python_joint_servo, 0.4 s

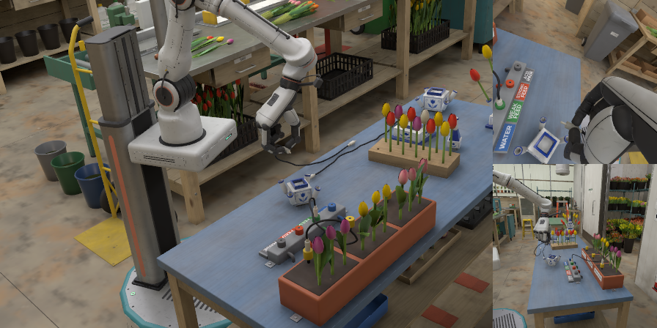R joints 3 13 110 -51 89 114, 514 -120 182, 16 6 -98, -65 -75 -15, 0, tips 24 53 154, 26 78 156, 9 64 89, -15 61 80, -31 59 73. Torso joints 517. Base. Camera 1178 -1551 997, -43 77 -47, 89 44 -11
arm.servo_j([0.049, 0.218, 1.913, -0.895, 1.553, 1.992])
arm.gripper.move(0.000)
arm.move_thumb(0.024, 0.053, 0.154)
arm.move_index(0.026, 0.078, 0.156)
arm.move_middle(0.009, 0.064, 0.089)
arm.move_ring(-0.015, 0.061, 0.080)
arm.move_little(-0.031, 0.059, 0.073)
torso.move(0.517)
base.move(0.000, 0.000, 0.000)

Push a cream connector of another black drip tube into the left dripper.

arm.servo_j([-0.055, 0.136, 1.931, -0.926, 1.324, 1.721])
arm.move_thumb(0.029, 0.079, 0.139)
arm.move_index(0.031, 0.052, 0.140)
arm.move_middle(0.009, 0.063, 0.090)
arm.move_ring(-0.015, 0.061, 0.079)
arm.move_little(-0.030, 0.059, 0.073)
